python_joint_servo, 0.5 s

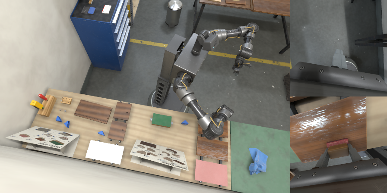R joints 95 36 -113 120 -70 -7 62, 438 -241 66, 0 0 -100, -94 -34 0, 56. L joints 95 46 -98 134 -84 -21 -3, 466 281 142, 34 0 -94, 0 -100 0, 0. Torso joints 733. Base. Camera 124 -886 1518, -19 35 -92, 86 51 1
right.servo_j([1.657, 0.620, -1.980, 2.090, -1.219, -0.116, 1.083])
right.gripper.move(0.056)
left.servo_j([1.651, 0.804, -1.703, 2.330, -1.460, -0.359, -0.052])
left.gripper.move(0.000)
torso.move(0.733)
base.move(0.000, 0.000, 0.000)

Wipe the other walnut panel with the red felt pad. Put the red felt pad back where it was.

right.servo_j([1.748, 0.776, -1.996, 2.188, -1.252, -0.069, 1.020])
right.gripper.move(0.047)
left.servo_j([1.647, 0.801, -1.705, 2.328, -1.459, -0.364, -0.051])
torso.move(0.735)
